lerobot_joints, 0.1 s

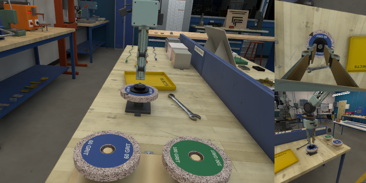R joints 51 40 94 0 46 38, 549 -641 150, 0 0 -100, 100 0 0, 30. Torso joints 146. Base. Camera -151 -644 358, 92 2 -38, 4 -100 6
{"j1.pos": 51.1, "j2.pos": 40.2, "j3.pos": 93.7, "j4.pos": 0.3, "j5.pos": 46.1, "j6.pos": 38.5, "grip.pos": 17, "t1.pos": 145.8, "forward.pos": 0.0, "left.pos": 0.0, "turn_left.pos": 0.0}

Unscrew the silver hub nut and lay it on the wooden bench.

{"j1.pos": 51.0, "j2.pos": 40.3, "j3.pos": 93.9, "j4.pos": 0.1, "j5.pos": 45.6, "j6.pos": 38.5, "grip.pos": 17, "t1.pos": 145.8, "forward.pos": -0.1, "left.pos": 0.0, "turn_left.pos": 0.0}
